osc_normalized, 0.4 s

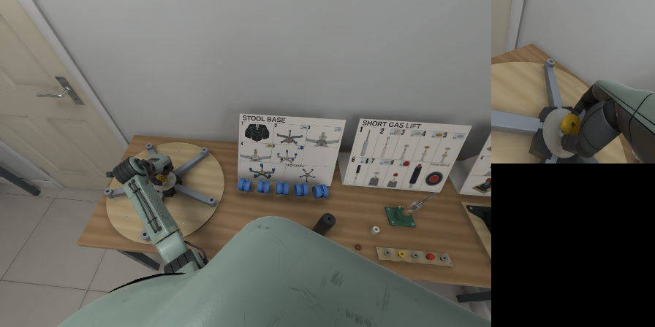R 611 -318 845, 1 1 -100, 36 -93 0, 20, tips 19 29 148, 21 85 150, 8 52 86, -13 49 76. Base. Head -61 54. Camera 66 -64 1625, 29 -51 -81, -87 -49 0

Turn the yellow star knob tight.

[0.000, 0.000, 0.002, 0.005, -0.002, -0.890, 0.91, -0.001, 0.006, -0.001, 0.000, 0.000, 0.000, 0.000, 0.003, -0.029, 0.000, 0.004, -0.022, 0.000, 0.000, 0.000, 0.000, 0.000]
